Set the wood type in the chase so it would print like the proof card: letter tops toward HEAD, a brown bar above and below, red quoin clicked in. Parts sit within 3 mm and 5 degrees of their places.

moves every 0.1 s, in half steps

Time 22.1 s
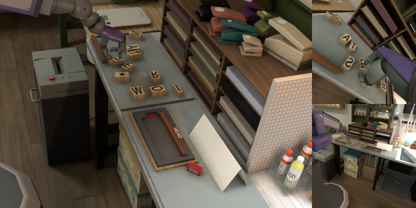C538 R479697573509599491594494534007t515529622i515566623m507536586r492531579l482532570e430639552

R447500588500500498500
R447500588500500498500
R447502588
R449504586500498500500
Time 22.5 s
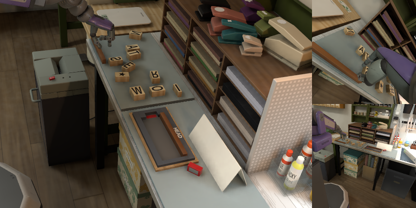C538 R468698593511599490594493534007t515529622i515566623m507536586r492531579l482532570e420640568

R457506571498498498500
R467508552
R481506528
R493504511
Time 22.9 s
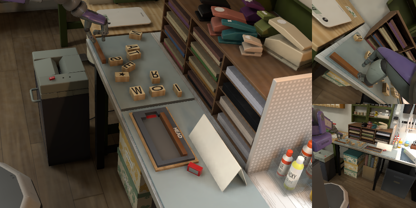C538 R462699603512599488594493535007t515529622i515566623m507536586r492531579l482532570e415642579

hold
R500500498
hold
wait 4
R502498496
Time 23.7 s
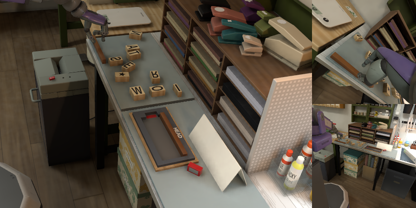C538 R462699603512599489594493535007t515529622i515566623m507536586r492531579l482532570e415642579

hold
hold
hold
R498512496
R496526496502500500500
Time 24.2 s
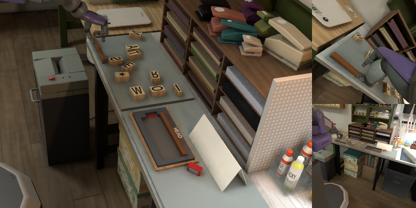C538 R462701603512599489594493535007t515529622i515566623m507536586r492531579l482532570e415643578

R498530498
R500524498
R500516498
R500508498
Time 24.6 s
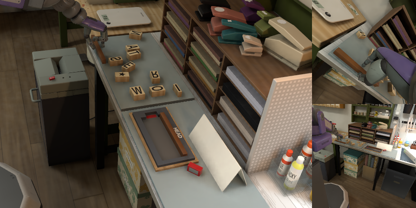C538 R461706603512599490594493535007t515529622i515566623m507536586r492531579l482532570e414648578

hold
R500500498
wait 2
Rt500501500i500498500
Rt500505500i501495499
hold
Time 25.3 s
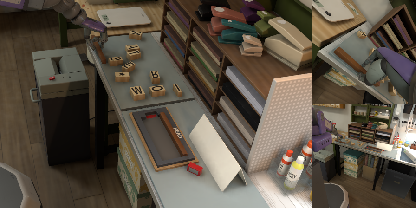C538 R461707603512599490594493535005t515530622i515564622m507536586r492531579l482532570e415648578

Rt500504500
Rt500504500i500502500
Ri499503501
Rt499504500i499503501
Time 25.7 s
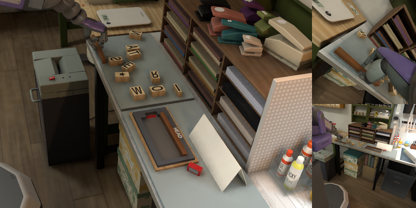C538 R461707603512599490594493535000t515535622i516563622m507536586r492531579l482532570e415648578

Rt500499500
Ri500498500
Ri501496499
Rt500499500i501495499
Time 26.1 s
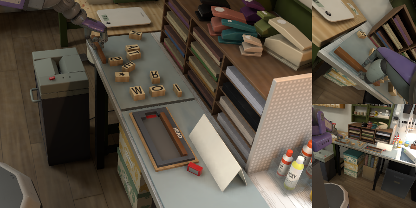C538 R461707603512599490594493535000t515534622i516563622m507536586r492531579l482532570e415648578

Ri500498500
Ri499505501
Rt500505498i499503500r500500499
Rt501512497i501495499m500499497r500499496l501500497
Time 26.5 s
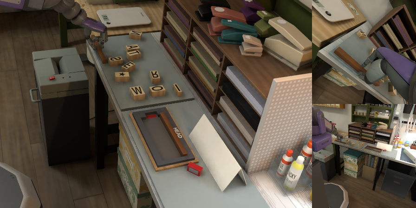C538 R461707603512599490594493535001t515534622i515565623m507536586r492531578l482532570e415648578

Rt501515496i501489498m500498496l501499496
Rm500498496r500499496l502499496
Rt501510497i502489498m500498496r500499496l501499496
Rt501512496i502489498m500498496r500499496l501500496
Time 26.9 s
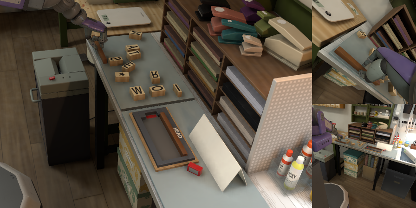C538 R461707603512599490594493535000t515538622i516562622m507534583r492530574l483531565e415648578

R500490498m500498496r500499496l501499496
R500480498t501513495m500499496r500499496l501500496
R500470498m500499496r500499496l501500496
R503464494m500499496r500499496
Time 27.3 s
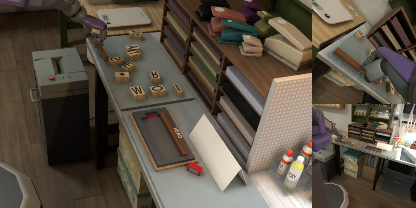C538 R461703603512599490594493535000t515538622i516562622m507533578r492529570l484531560e414645578

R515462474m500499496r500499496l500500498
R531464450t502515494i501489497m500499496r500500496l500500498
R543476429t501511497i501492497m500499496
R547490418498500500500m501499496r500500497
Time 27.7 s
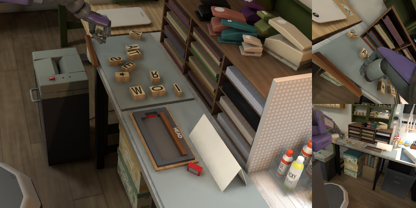C538 R467696593511599490594493535000t516545620i517556621m506533575r492528566l484531557e419639570

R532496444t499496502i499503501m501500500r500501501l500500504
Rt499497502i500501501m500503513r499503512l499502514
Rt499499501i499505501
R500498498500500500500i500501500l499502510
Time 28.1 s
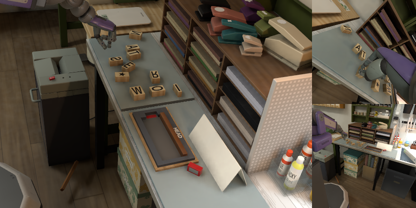C538 R471696586511599489594493535000t516541622i516558621m507534581r491530576l483531567e422639565

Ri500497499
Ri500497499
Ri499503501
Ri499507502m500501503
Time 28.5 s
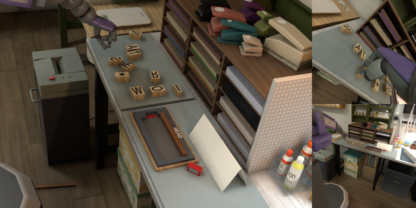C538 R471696586511599489594493535000t517541622i516557621m506535584r491531578l482532570e422639564

hold
Ri500499500
Rt499500499i501496499 B495500500
Ri501495499 B483500500
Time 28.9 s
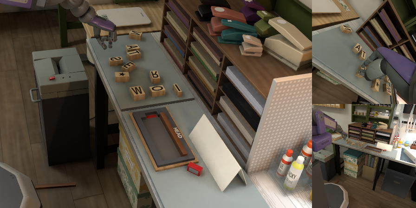C538 R471696586511599489594493535000t516541622i516560622m506536585r491531578l482532570e421639564

B468500500
Rt499500500i499504501 B455499501
Rt499499500 B449499501
Ri500501500 B448500500
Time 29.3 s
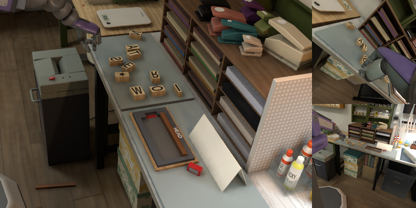C538 R455696577511599489593493535000t516540622i516561622m506536586r491531578l482532570e405639555

Ri501496499 B452500500
Ri500497500 B462499500
Ri499504501 B476499500
Rt499500500i499505501
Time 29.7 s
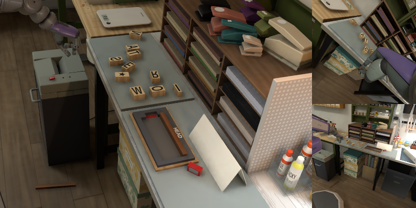C538 R440695568512599489593493535000t516539622i516560622m506536586r491531578l482532570e391639547

Ri500501500
Ri500496499
Ri501496500
R498498498i500503501
